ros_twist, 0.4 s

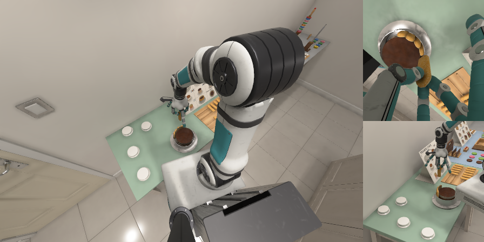R 455 31 260, 1 1 -100, 29 -96 -1, 9, tips 0 -13 147, 90 -30 145, 7 10 147, -8 11 146, -97 -31 142. Base. Camera 8 166 888, 51 -17 -84, -31 -95 0

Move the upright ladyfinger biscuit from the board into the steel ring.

twist: {linear: {x: -0.155, y: 0.131, z: -0.012}, angular: {x: 0.03, y: 0.02, z: -0.69}}
gripper: {position: 0.000}
thumb: {thumb_x: 0.000, thumb_y: 0.000, thumb_z: 0.000}
index: {index_x: 0.000, index_y: 0.000, index_z: 0.000}
middle: {middle_x: 0.000, middle_y: 0.000, middle_z: 0.000}
ring: {ring_x: 0.000, ring_y: 0.000, ring_z: 0.000}
little: {little_x: 0.000, little_y: 0.000, little_z: 0.000}
cmd_vel: {linear: {x: 0.000, y: 0.000}, angular: {z: 0.000}}
